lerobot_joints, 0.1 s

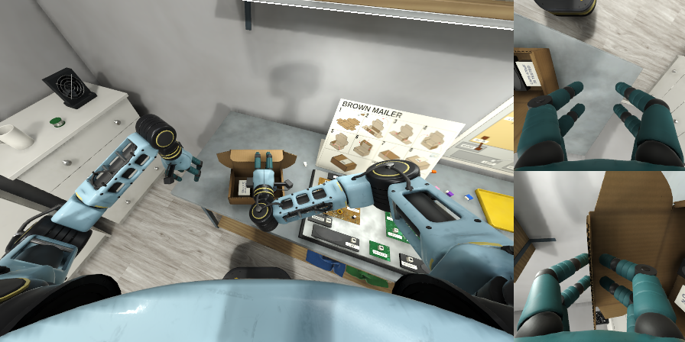R joints 63 19 -114 107 -25 -97 -68, 498 -21 186, 99 0 -13, -13 1 -99, 10, tips 19 -19 129, 19 8 127, -19 8 127, -19 -18 129. L joints 29 44 -32 111 50 -104 -51, 454 244 154, 9 0 -100, 0 100 0, 43, tips 18 29 131, 19 -30 131, -19 -30 131, -19 29 131. Torso joints 760. Base. Head 0 56. Camera 124 1 668, 56 0 -83, 0 -100 0
{"right_j1.pos": 63.3, "right_j2.pos": 18.7, "right_j3.pos": -114.0, "right_j4.pos": 106.5, "right_j5.pos": -25.5, "right_j6.pos": -97.1, "right_j7.pos": -67.5, "right_grip.pos": 9, "right_thumb_x.pos": 18.5, "right_thumb_y.pos": -19.1, "right_thumb_z.pos": 129.0, "right_index_x.pos": 18.6, "right_index_y.pos": 7.5, "right_index_z.pos": 126.5, "right_middle_x.pos": -18.6, "right_middle_y.pos": 7.8, "right_middle_z.pos": 126.5, "right_ring_x.pos": -18.6, "right_ring_y.pos": -18.1, "right_ring_z.pos": 128.7, "left_j1.pos": 28.9, "left_j2.pos": 43.6, "left_j3.pos": -32.4, "left_j4.pos": 111.1, "left_j5.pos": 50.5, "left_j6.pos": -104.0, "left_j7.pos": -51.2, "left_grip.pos": 38, "left_thumb_x.pos": 18.1, "left_thumb_y.pos": 29.4, "left_thumb_z.pos": 131.0, "left_index_x.pos": 18.6, "left_index_y.pos": -29.5, "left_index_z.pos": 131.1, "left_middle_x.pos": -18.6, "left_middle_y.pos": -29.7, "left_middle_z.pos": 131.3, "left_ring_x.pos": -18.6, "left_ring_y.pos": 29.4, "left_ring_z.pos": 131.0, "t1.pos": 759.8, "forward.pos": 0.0, "left.pos": 0.0, "turn_left.pos": 0.0, "pan.pos": -0.1, "tilt.pos": 56.1}

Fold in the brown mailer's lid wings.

{"right_j1.pos": 63.4, "right_j2.pos": 18.9, "right_j3.pos": -113.6, "right_j4.pos": 106.9, "right_j5.pos": -24.6, "right_j6.pos": -96.7, "right_j7.pos": -67.9, "right_grip.pos": 13, "right_thumb_x.pos": 18.5, "right_thumb_y.pos": -19.4, "right_thumb_z.pos": 130.2, "right_index_x.pos": 18.6, "right_index_y.pos": 11.6, "right_index_z.pos": 129.5, "right_middle_x.pos": -18.6, "right_middle_y.pos": 11.1, "right_middle_z.pos": 129.0, "right_ring_x.pos": -18.6, "right_ring_y.pos": -17.7, "right_ring_z.pos": 129.8, "left_j1.pos": 29.0, "left_j2.pos": 43.6, "left_j3.pos": -32.4, "left_j4.pos": 111.1, "left_j5.pos": 50.5, "left_j6.pos": -104.0, "left_j7.pos": -51.2, "left_grip.pos": 38, "left_thumb_x.pos": 18.1, "left_thumb_y.pos": 29.6, "left_thumb_z.pos": 131.0, "left_index_x.pos": 18.6, "left_index_y.pos": -29.9, "left_index_z.pos": 131.2, "left_middle_x.pos": -18.6, "left_middle_y.pos": -30.1, "left_middle_z.pos": 131.4, "left_ring_x.pos": -18.6, "left_ring_y.pos": 29.8, "left_ring_z.pos": 131.0, "t1.pos": 759.7, "forward.pos": 0.0, "left.pos": 0.0, "turn_left.pos": 0.0, "pan.pos": -0.3, "tilt.pos": 56.1}
